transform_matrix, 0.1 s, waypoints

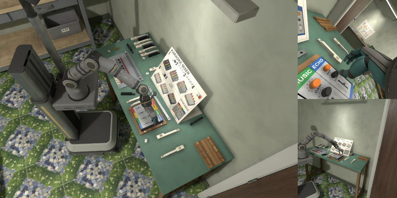R 566 -259 87, 8 -20 -98, 37 -90 22, 27, tips 12 20 104, 20 59 105, 5 59 105. Base. Camera 497 -791 1247, 3 51 -86, 100 -5 1
matrix: 0.924 0.372 0.083 0.566 0.381 -0.903 -0.200 -0.259 0.001 0.216 -0.976 0.087; gripper: 0.027; thumb: 0.012 0.020 0.104; index: 0.020 0.059 0.105; middle: 0.005 0.059 0.105
base: 0.000 0.000 0.000

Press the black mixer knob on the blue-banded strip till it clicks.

matrix: 0.924 0.374 0.081 0.564 0.382 -0.903 -0.195 -0.257 0.001 0.211 -0.977 0.073; gripper: 0.028; thumb: 0.013 0.019 0.104; middle: 0.005 0.060 0.105
base: 0.000 0.001 0.000
